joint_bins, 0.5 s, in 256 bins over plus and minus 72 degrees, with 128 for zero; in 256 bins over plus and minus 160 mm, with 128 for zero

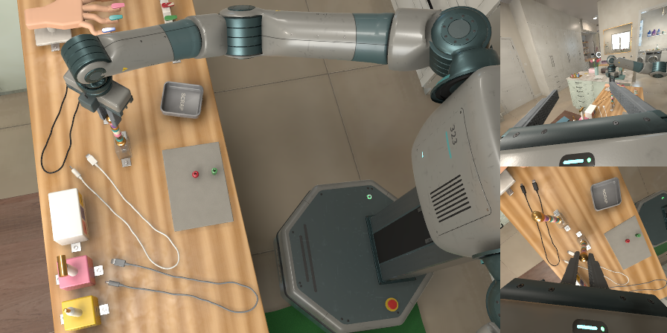R joints 66 22 -40 64 -130 112 150, 759 -280 1017, 0 0 -100, -80 59 0, 21. L joints 29 51 -1 116 -80 52 -24, 633 274 1283, 60 -80 -7, -80 -60 0, 128. Torso joints 795. Base. Camera 602 218 2115, -12 -30 -95, -99 13 9

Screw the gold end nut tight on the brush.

128 129 127 129 129 128 123 72 128 128 128 128 128 128 128 255 128 128 128 128
